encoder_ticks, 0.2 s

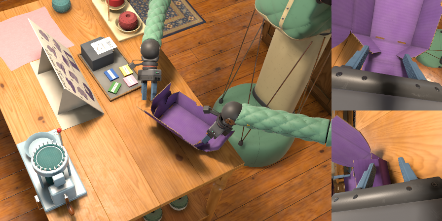R joints 31 38 -47 106 55 -46 46, 786 -80 72, 48 63 -61, 18 -75 -64, 54. L joints 72 57 -94 114 77 -60 -19, 685 220 77, 9 -28 -96, -97 -24 -2, 82. Torso joints 763. Base. Camera 1531 852 1641, -40 -43 -81, -79 61 6
2400,2484,1518,3259,2668,1520,2568,54,2866,2693,977,3340,2920,1368,1834,82,763,0,0,2048

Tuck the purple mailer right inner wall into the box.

2401,2473,1515,3262,2652,1513,2580,54,2867,2687,968,3338,2914,1380,1841,70,762,0,0,2048
